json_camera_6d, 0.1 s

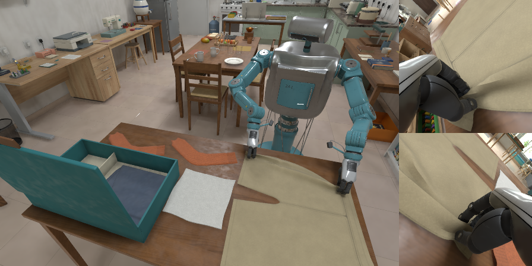R 273 114 1130, 3 80 59, -31 57 -76, 0, tips 16 43 122, 25 56 124, 4 57 124. L 610 240 947, 2 81 59, 32 -56 76, 2, tips 16 -41 122, 19 -58 124, 4 -58 125. Base. Camera 1592, -2 -80 -60
{"right": {"position": [0.273, 0.114, 1.130], "rotation": [0.951, 0.161, -0.265, -0.309, 0.572, -0.760], "gripper": 0.000, "thumb": [0.016, 0.043, 0.122], "index": [0.025, 0.056, 0.124], "middle": [0.004, 0.057, 0.124]}, "left": {"position": [0.610, 0.240, 0.947], "rotation": [-0.949, -0.175, 0.263, 0.316, -0.565, 0.763], "gripper": 0.002, "thumb": [0.016, -0.041, 0.122], "index": [0.019, -0.058, 0.124], "middle": [0.004, -0.058, 0.125]}, "base": [0.000, 0.000, 0.000]}

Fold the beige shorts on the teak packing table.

{"right": {"position": [0.273, 0.118, 1.133], "rotation": [0.951, 0.163, -0.263, -0.308, 0.579, -0.755], "gripper": 0.000, "thumb": [0.019, 0.066, 0.110], "index": [0.020, 0.038, 0.116], "middle": [0.005, 0.048, 0.121]}, "left": {"position": [0.613, 0.245, 0.950], "rotation": [-0.950, -0.171, 0.263, 0.313, -0.572, 0.758], "gripper": 0.001, "thumb": [0.019, -0.066, 0.110], "index": [0.020, -0.040, 0.117], "middle": [0.005, -0.048, 0.120]}, "base": [0.000, 0.000, 0.000]}
